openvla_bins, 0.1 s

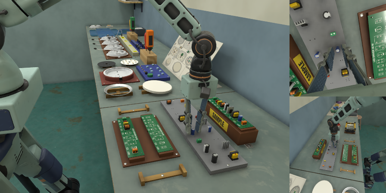R 166 103 737, 0 89 45, -97 11 -22, 25. Base. Camera 467, 0 -90 -45

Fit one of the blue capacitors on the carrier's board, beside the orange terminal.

128 130 129 128 128 128 46 128 128 128
